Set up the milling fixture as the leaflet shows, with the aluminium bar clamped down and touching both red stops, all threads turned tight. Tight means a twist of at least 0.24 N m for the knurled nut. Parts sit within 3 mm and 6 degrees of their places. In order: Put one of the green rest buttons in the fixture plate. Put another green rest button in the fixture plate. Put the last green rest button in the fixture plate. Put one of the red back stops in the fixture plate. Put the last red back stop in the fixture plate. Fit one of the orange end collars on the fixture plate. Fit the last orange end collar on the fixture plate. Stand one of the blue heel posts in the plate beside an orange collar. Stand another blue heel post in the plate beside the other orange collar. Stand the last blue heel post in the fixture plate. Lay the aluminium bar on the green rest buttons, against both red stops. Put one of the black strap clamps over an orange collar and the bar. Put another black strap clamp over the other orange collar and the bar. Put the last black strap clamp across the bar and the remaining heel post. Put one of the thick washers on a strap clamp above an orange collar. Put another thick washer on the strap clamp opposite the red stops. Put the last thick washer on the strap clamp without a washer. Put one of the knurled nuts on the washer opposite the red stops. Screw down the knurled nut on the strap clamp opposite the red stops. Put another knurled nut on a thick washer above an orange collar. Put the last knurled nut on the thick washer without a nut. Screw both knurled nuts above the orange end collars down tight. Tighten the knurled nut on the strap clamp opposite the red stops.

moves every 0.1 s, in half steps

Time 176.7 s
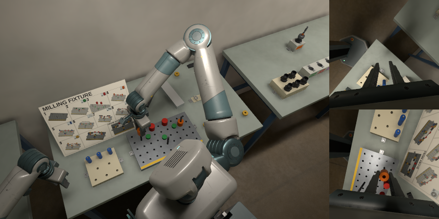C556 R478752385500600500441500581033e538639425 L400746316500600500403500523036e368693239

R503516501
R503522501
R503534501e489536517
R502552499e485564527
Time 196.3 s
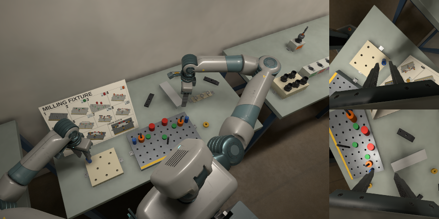C556 R533745435500600499509501600074e618675426 L414758353500600499403500523036e370701281

R445492626502628499500 L501520502
R444498629502624499500 L501512497
R447502622504604499500
R454506608504580499500
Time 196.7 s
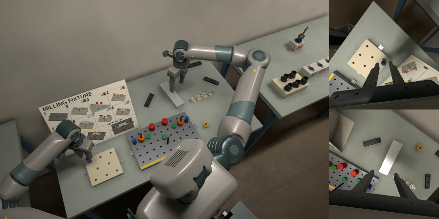C556 R524744456500600498571501571074e606671431 L414761353500600500403500524036e371703281

R467510580504548499500
R476510554503524501500
R487508528
R494504513e482494505
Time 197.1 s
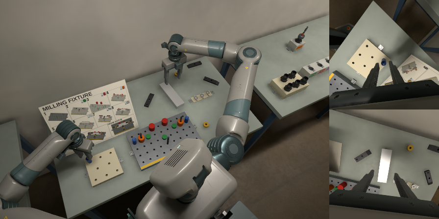C556 R520746466500600499584500554074e598671434 L414761353500600500403500524036e371703281

R498502504
hold
hold
hold
hold
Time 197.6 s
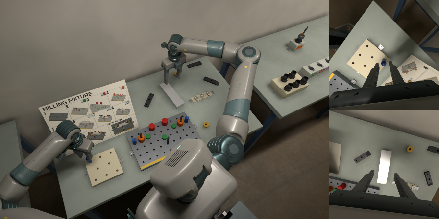C556 R519746468500600500584500554074e597670434 L414761353500600500403500523036e371703280

hold
R499496496
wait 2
L502510499
L503524498
L503542498
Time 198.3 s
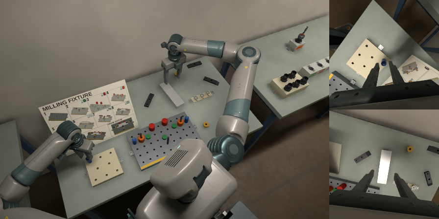C556 R519746468500600500584500554074e597670434 L414763353500600500403500523036e371704281

L503550498
L501548497
L501538497
L501524497
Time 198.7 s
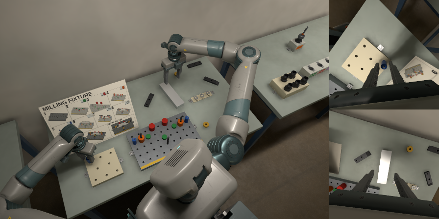C556 R519746468500600500584500554074e597670434 L414771353500600500403500524036e371708280

L501512497
L501504497
hold
L501500497500500500464
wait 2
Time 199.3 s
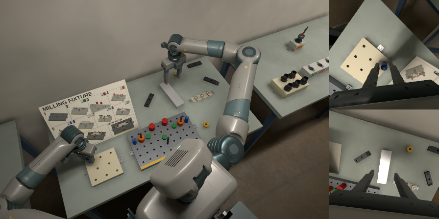C556 R519746468500600500584500554074e597670434 L414772353500600500403500523036e372709280

hold
hold
hold
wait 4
L499482498
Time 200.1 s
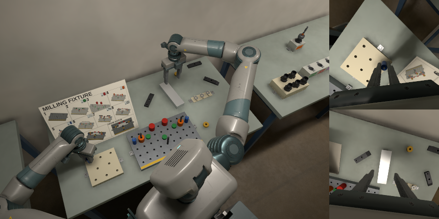C556 R519746468500600500584500554074e597670434 L414772353500600500403500524021e372709280

L501464497
L506442498
L520434501
L555442507
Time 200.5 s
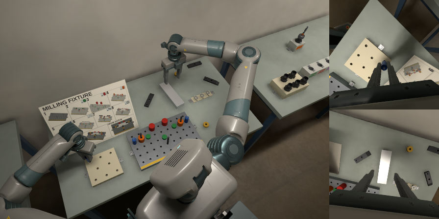C556 R519746467500600500584500554074e597670434 L415765353500600500403500523021e371706281

L594458514e518476574
L632476520500500500500e533490603
L655486526
R501498497 L666492526
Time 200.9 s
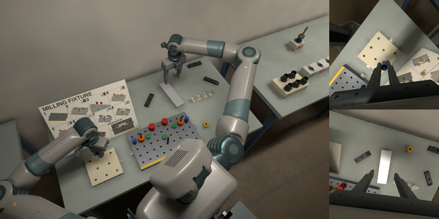C556 R519746468500600500584500554074e597670434 L433760357499600500403499523021e376703296

L669496526
L671498525
L672498527e599500641
L672498527e606472636
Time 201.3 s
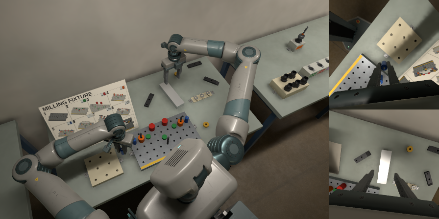C556 R519746468500600500584500554074e597670434 L461760361499600500403499523021e389704319

L672498527e613466629
L671498525
L671498525
L669500526
